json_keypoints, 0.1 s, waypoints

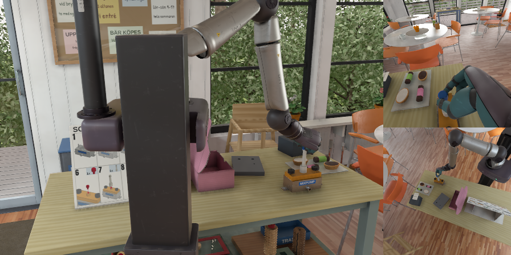R 370 -453 162, 65 -7 -76, -9 -100 1, 6, tips 21 31 124, 17 58 125, 7 45 63, -10 43 56, -22 42 51. Base. Camera -823 -139 589, 96 8 -28, 8 -100 -2
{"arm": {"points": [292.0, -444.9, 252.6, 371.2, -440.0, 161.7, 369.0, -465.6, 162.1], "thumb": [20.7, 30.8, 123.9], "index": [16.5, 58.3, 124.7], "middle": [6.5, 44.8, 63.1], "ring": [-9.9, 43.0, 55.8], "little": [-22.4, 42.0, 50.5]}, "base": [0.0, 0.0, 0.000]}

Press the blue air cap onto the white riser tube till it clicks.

{"arm": {"points": [293.5, -443.8, 253.9, 371.0, -440.2, 161.8, 369.3, -460.1, 161.8], "thumb": [20.2, 42.3, 120.4], "index": [18.0, 48.3, 121.2], "middle": [6.5, 44.9, 63.0], "ring": [-10.2, 42.3, 56.1], "little": [-22.1, 42.1, 50.4]}, "base": [0.2, 0.0, 0.000]}
